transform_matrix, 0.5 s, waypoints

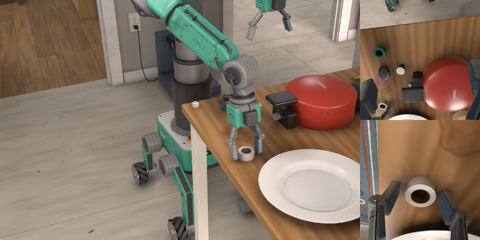R 719 -192 17, 18 -1 -98, 7 100 0, 58. L 472 36 209, 0 0 -100, 0 100 0, 116. Camera 1589 -755 750, -78 34 -52, 43 90 -5
right matrix: -0.982 0.069 0.178 0.719 0.067 0.998 -0.013 -0.192 -0.178 -0.001 -0.984 0.017; gripper: 0.058
left matrix: -1.000 0.000 -0.002 0.472 0.000 1.000 0.002 0.036 0.002 0.002 -1.000 0.209; gripper: 0.116

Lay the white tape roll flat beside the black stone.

right matrix: -0.981 0.069 0.180 0.719 0.068 0.998 -0.014 -0.192 -0.181 -0.002 -0.984 0.018; gripper: 0.028
left matrix: -1.000 0.000 -0.002 0.472 0.000 1.000 0.003 0.036 0.002 0.003 -1.000 0.208
